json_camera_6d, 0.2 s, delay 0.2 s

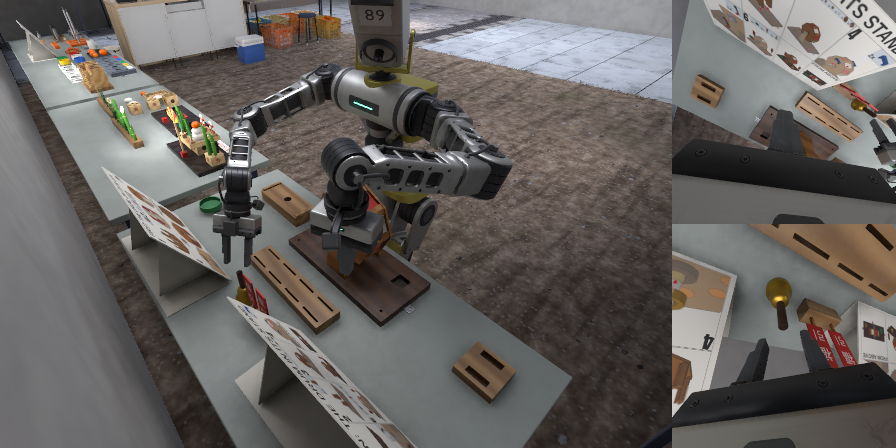R -254 93 931, -7 96 25, 98 12 -18, 45. L 19 76 648, 2 77 64, -87 -30 38, 0. Base. Camera 800, -1 -78 -63
{"right": {"position": [-0.254, 0.093, 0.931], "rotation": [0.200, -0.235, 0.951, 0.977, 0.122, -0.176], "gripper": 0.045}, "left": {"position": [0.019, 0.076, 0.648], "rotation": [-0.484, 0.563, -0.670, -0.875, -0.297, 0.383], "gripper": 0.000}, "base": [0.000, 0.000, 0.000]}

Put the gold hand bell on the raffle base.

{"right": {"position": [-0.252, 0.125, 0.948], "rotation": [0.201, -0.235, 0.951, 0.977, 0.122, -0.177], "gripper": 0.045}, "left": {"position": [0.019, 0.076, 0.648], "rotation": [-0.485, 0.563, -0.670, -0.875, -0.297, 0.383], "gripper": 0.000}, "base": [0.000, 0.000, 0.000]}
